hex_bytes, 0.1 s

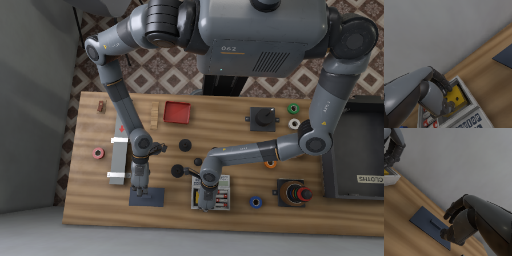R -198 1059 -4, -11 92 -37, -4 -37 -93, 22, tips 17 28 123, 25 66 125, 6 66 125, -13 41 67. L 44 1079 -52, -1 100 0, 4 0 100, 21, tips 16 -27 123, 25 -66 124, 6 -64 124, -13 -40 66. Base. Camera 1129, 0 97 22, 100 0 0

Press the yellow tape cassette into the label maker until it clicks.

8158398498B882F7F3C4B8008008008008008008008008008008008007EC82874E800800800F508008008008008008008008008008008007EF800800800
